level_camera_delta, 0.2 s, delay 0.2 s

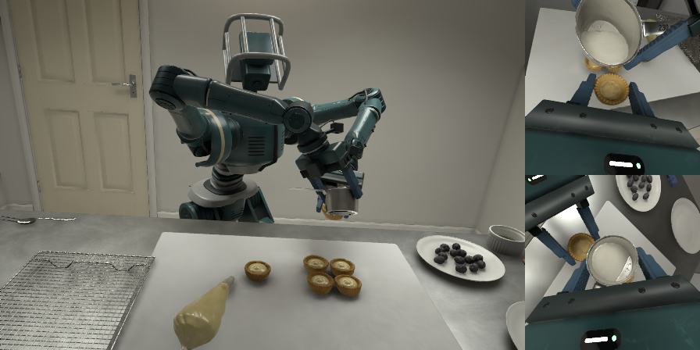R 203 351 801, 55 83 -6, 65 -47 -60, 79. L 200 409 845, -30 49 -82, -94 -1 34, 58. Camera 1418, 2 36 93, 100 -6 0

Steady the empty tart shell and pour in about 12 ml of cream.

R497497512480500500490 L500500500500500500499
